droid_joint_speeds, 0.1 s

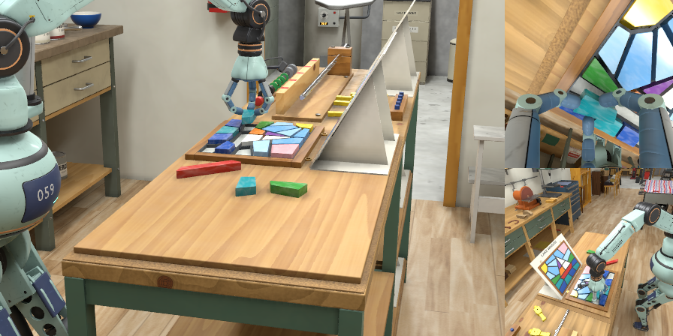R joints -51 50 71 -6 56 138, 378 487 60, -1 -1 -100, 11 -99 0, 31, tips 0 -22 131, 21 12 133, -21 11 132. Torso joints 289. Base. Camera 855 -1368 519, -23 93 -30, 97 25 0

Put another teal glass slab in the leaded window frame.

[-0.03, 0.10, -0.13, 0.01, 0.03, 0.12, 0.89, 0.000, 0.000, 0.000, 0.000, 0.000, 0.000, 0.000, 0.000, 0.000, 0.000, 0.000, 0.000, 0.00]
